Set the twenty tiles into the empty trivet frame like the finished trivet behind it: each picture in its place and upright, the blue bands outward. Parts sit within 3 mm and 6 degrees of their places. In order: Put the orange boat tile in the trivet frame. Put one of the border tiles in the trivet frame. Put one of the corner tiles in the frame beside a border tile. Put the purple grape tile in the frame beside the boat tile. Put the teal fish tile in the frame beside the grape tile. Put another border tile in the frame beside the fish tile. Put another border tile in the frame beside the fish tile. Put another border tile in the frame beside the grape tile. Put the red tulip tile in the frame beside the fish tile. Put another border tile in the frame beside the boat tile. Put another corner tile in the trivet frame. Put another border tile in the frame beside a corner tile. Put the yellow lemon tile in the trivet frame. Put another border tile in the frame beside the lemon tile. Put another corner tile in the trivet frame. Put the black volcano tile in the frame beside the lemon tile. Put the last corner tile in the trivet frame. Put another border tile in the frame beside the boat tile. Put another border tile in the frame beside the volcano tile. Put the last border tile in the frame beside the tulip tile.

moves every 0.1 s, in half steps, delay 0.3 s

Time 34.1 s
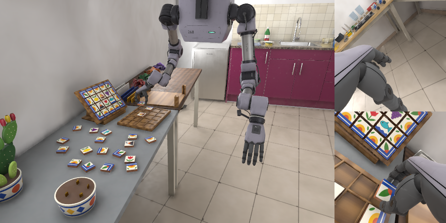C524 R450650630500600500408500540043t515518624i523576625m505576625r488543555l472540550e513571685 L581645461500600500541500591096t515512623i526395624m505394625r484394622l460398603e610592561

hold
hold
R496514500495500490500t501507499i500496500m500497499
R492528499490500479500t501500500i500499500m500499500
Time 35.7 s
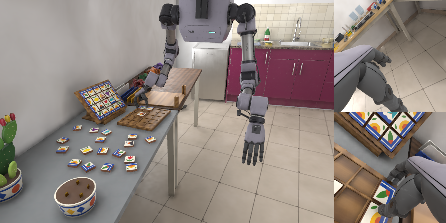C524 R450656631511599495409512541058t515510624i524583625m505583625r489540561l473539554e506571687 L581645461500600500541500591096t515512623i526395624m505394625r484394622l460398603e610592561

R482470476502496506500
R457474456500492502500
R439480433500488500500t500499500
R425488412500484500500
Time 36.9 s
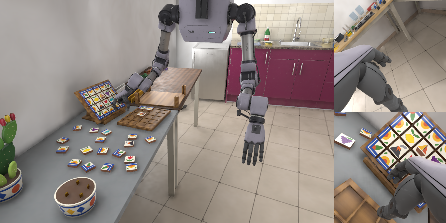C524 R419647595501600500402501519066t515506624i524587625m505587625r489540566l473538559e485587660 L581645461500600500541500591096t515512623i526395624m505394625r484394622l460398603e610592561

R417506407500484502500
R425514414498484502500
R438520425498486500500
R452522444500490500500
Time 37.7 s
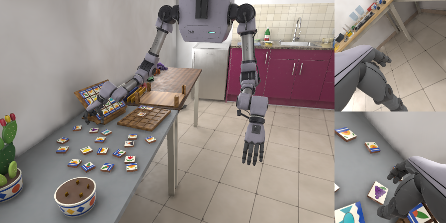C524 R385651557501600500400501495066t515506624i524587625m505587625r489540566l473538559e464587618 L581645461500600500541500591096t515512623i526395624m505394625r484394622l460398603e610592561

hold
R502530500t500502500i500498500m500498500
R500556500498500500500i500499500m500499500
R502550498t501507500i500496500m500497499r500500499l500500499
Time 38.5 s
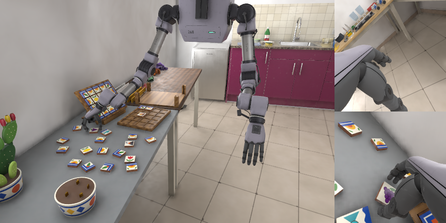C524 R384661555500600500400500494062t515509624i524585625m505586625r489540566l473538559e464585611 L581645461500600500541500591096t515512623i526395624m505394625r484394622l460398603e610592561

Rt500511500i499489500m500489500
Rt500510500i500495500m500495500
Rt501503499i500499499m500500499r500500499l500500499
R502500502t501509498i500497499m500498498r500500497l500500498
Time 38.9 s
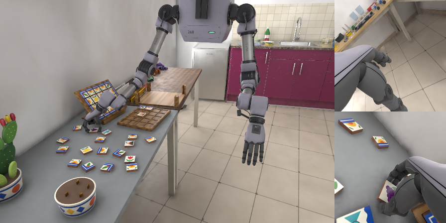C524 R384663555500600500400500494047t515515625i523577625m505578625r489540567l473538560e464585610 L581645461500600500541500591096t515512623i526395624m505394625r484394622l460398603e610592561

R502486500t501514497i500494499m500494498l500500497
R502468500r500500497
R504460504502502502500t501514498i499491499m500492499r500500497l500500498
R511456511502504500500r500500497l500500498
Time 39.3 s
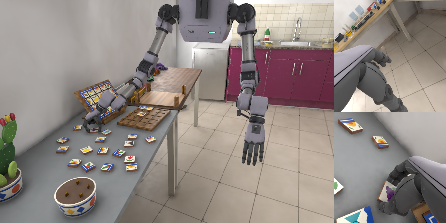C524 R384663555500600500400500494045t515516624i523576625m505576625r489540566l473538559e464585610 L581645461500600500541500591096t515512623i526395624m505394625r484394622l460398603e610592561

R532452525500506500500r500500497l500500498
R553448540500510500500r500500497l500500498
R575468560500514500500
R591488570500516498500t501515498r500501497l500501498
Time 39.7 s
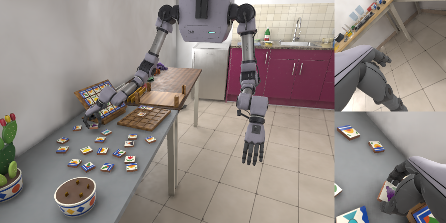C524 R385655556500600500400500495043t515517624i523575625m505575625r489540562l473538556e465587615 L581645461500600500541500591096t515512623i526395624m505394625r484394622l460398603e610592561

R598500576500518498500
R600502578500520500500
R600502578500520500500r500501499l500501498
R598502576500520498500
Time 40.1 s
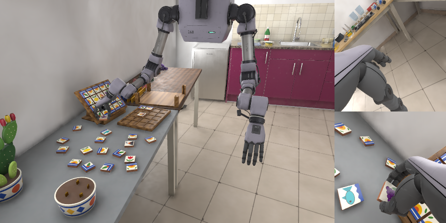C524 R400647568499600500400499505043t515517624i523575625m505575625r489540558l473538554e474591633 L581645461500600500541500591096t515512623i526395624m505394625r484394622l460398603e610592561

R600504578500518498500
R600504578500518498500t502515498r500501499l500501499
R600506578502520498500
R596508574502520500500
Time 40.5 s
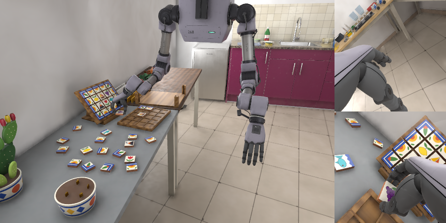C524 R422647585499600500402499519043t515517624i523575625m505575625r488542557l472539552e490591650 L581645461500600500541500591096t515512623i526395624m505394625r484394622l460398603e610592561

R589512568500518500500
R579516563500514500500
R558516547500510500500
R538512529500508498500
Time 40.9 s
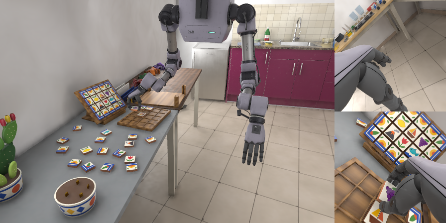C524 R444648602499600500406499533043t515517624i523575625m505575625r488542556l472540551e512587661 L581645461500600500541500591096t515512623i526395624m505394625r484394622l460398603e610592561

R517508513
hold
hold
R500500500
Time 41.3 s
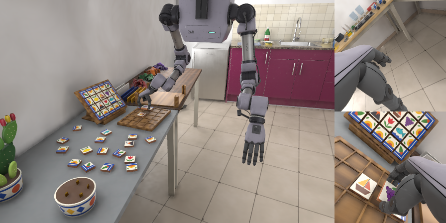C524 R457651612499600500409499541043t515517624i523575625m505575625r488542556l472540551e525581666 L581645461500600500541500591096t515512623i526395624m505394625r484394622l460398603e610592561

R500502498t501511498i500494499m500495498
R495516494t500504500i500498500m500498500
R487528487t500499500i500501500m500501500
R489526489
R496518496
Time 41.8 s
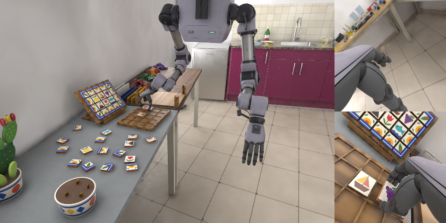C524 R458652613500600500409500542043t515517624i523575625m505575625r488542556l472540551e526581666 L581645461500600500541500591096t515512623i526395624m505394625r484394622l460398603e610592561

hold
R500504500t500498500i500502500m500503500
Rt500494500i501507500m500506500r500499502l500499502
Rt500493500m500506500r500499505l500499504
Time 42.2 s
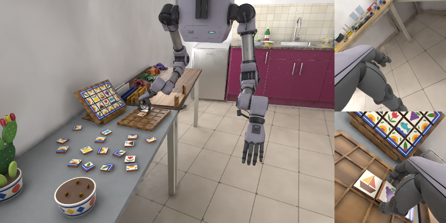C524 R456657611500600500409500542047t515515625i523576626m505576625r488542556l472540551e523583664 L581645461500600500541500591096t515512623i526395624m505394625r484394622l460398603e610592561

Rt500497500r500497506l501498505
Rm500502500r500498506l500498505
R500498500r500499505l500499504
R500484502t500501500r500500504l500500503
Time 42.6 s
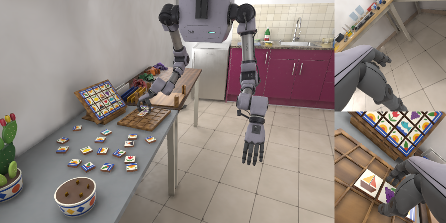C524 R456657611500600500409500542056t515510625i524582626m505581625r488542558l472539553e523583664 L581645461500600500541500591096t515512623i526395624m505394625r484394622l460398603e610592561

R500468500t500499500i500502500m500502500l500500502
R493464491t500497500i500504500m500504500
R484468481500502500500
R463472459500506500500t500497500
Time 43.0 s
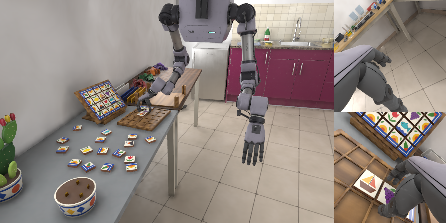C524 R456656611500600500409500542058t515510625i524583626m505583625r489540564l473538558e523583665 L581645461500600500541500591096t515512623i526395624m505394625r484394622l460398603e610592561

R445476437500508500500
R430484420500510500500
R425494412500512500500
R421498407500512500500
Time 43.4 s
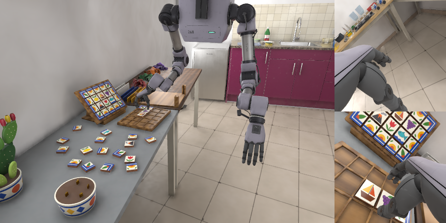C524 R452649606500600500410500544064t515507625i524587626m505587625r489540566l473538559e520585662 L581645461500600500541500591096t515512623i526395624m505394625r484394622l460398603e610592561

R421500409500512500500
R419500409500512500500
R421500409500512500500
R421504407500512500500
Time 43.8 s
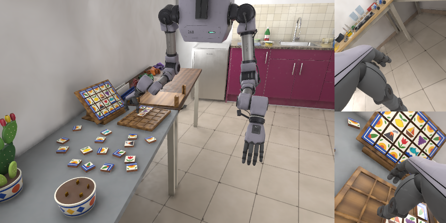C524 R436647588500600500414500551065t515507625i524587626m505587625r489540566l473538559e503593643 L581645461500600500541500591096t515512623i526395624m505394625r484394622l460398603e610592561

R425506412500512500500
R431512418500510502500
R439518431500508502500
R458522450498506500500
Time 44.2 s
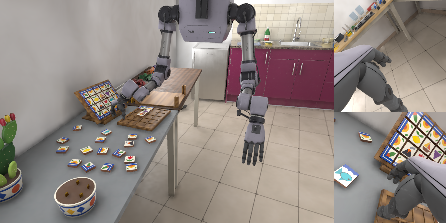C524 R418648568501600500419500559065t515507625i524587626m505587625r489540566l473538559e486593619 L581645461500600500541500591096t515512623i526395624m505394625r484394622l460398603e610592561

R473518468498504500500
R489512487
hold
hold
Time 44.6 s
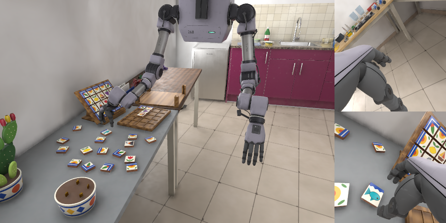C524 R405651552501600500423500564065t515507625i524587626m505587625r489540566l473538559e475586599 L581645461500600500541500591096t515512623i526395624m505394625r484394622l460398603e610592561

hold
R500530500t500501500i500499500m500498500
R498556498502500502500t500505500i500496500m500496500
R500548498m500496500
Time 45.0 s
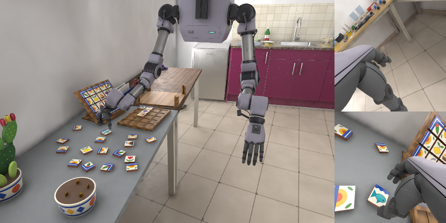C524 R403652551500600500424501565065t515507625i524587626m505587625r489540566l473538559e473584596 L581645461500600500541500591096t515512623i526395624m505394625r484394622l460398603e610592561

R500528498t500505500i499495500m500495500
R500514502t500507500i499493500m500493500
R500506502t500509500i499491500m500491500
Rt500511500i499489500m500489500
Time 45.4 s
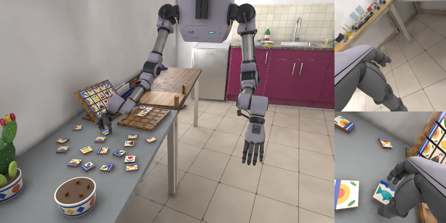C524 R403661550500600501424499565059t515510625i524584626m505584625r489540566l473538559e472582591 L581645461500600500541500591096t515512623i526395624m505394625r484394622l460398603e610592561

Rt500510500i500495500m500495500
Rt500502499i500499499m500499499
Rt501508498i500497499m500497498r500501499l500500499
R500498500t501513498i500494499m500494498r500500497l500500497
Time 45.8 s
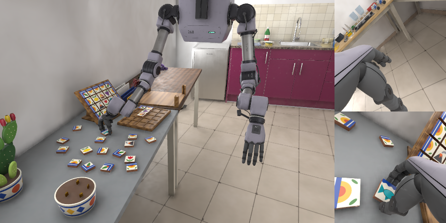C524 R403663550499600500424499565045t515516625i523576626m505576626r489540566l473538559e472581590 L581645461500600500541500591096t515512623i526395624m505394625r484394622l460398603e610592561

R498484500t501515498i499493499m500493498
R500468500498500498500t501515498i499492499m500492498r500500497
R504464504498494498500r500500497l500500498
R507464509500486500500i499491499l500500498
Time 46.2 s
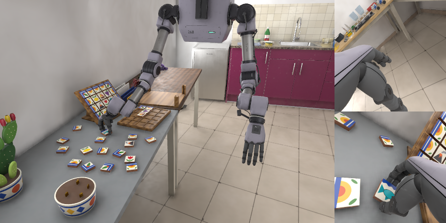C524 R403662550500600500424499565044t515517624i523575625m505575625r489540564l473538557e472581590 L581645461500600500541500591096t515512623i526395624m505394625r484394622l460398603e610592561

R519458516502472500500r500500497l500500498
R530450525500456500500r500501497l500501498
R543462538500438500500
R552482546500426500500r500501498l500501498
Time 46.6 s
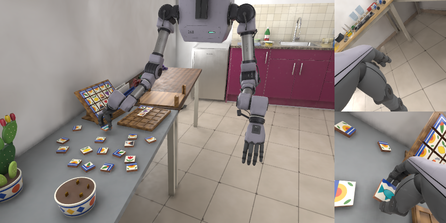C524 R404654552500600500419500559043t515517624i523575626m505575625r489540561l473538555e474585597 L581645461500600500541500591096t515512623i526395624m505394625r484394622l460398603e610592561

R556494549500420500500
R554498547500418500500
R554500547500416500500r500501499l500501499
R554500547498418500500
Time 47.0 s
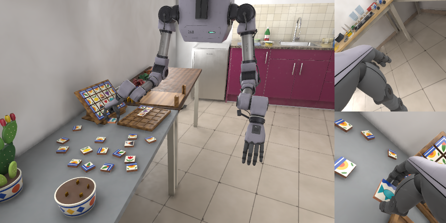C524 R414647560500600500401500514043t515517624i523575626m505575625r488541557l473539553e484593621 L581645461500600500541500591096t515512623i526395624m505394625r484394622l460398603e610592561

R556502549498418498500
R554502549498416498500
R554502547498418498500
R556500549500416498500
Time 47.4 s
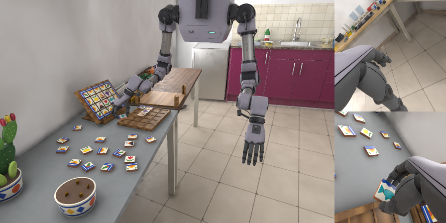C524 R427647570500600500412500453043t515517624i523575626m505575625r488542556l472540552e490592648 L581645461500600500541500591096t515512623i526395624m505394625r484394622l460398603e610592561

R554502547500418498500
R554502549498416498500
R554502549498416498500
R552502546500418498500
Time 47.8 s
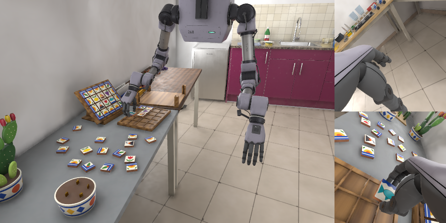C524 R439647581499600501456501410043t515517624i523575626m505575625r488542556l472540552e486582671 L581645461500600500541500591096t515512623i526395624m505394625r484394622l460398603e610592561

R552502546500418498500
R554504549500418498500
R554506549500418496500
R552510546500420496500
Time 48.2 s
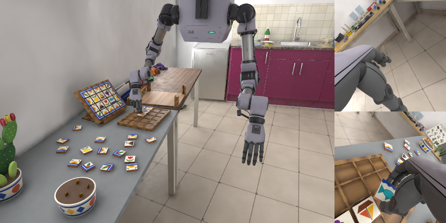C524 R451647591499600500518500402043t515517624i523575626m505575625r488542556l472540551e473569684 L581645461500600500541500591096t515512623i526395624m505394625r484394622l460398603e610592561

R549512544500424498500
R543514538502434498500
R532514529502450498500
R520510520502466498500
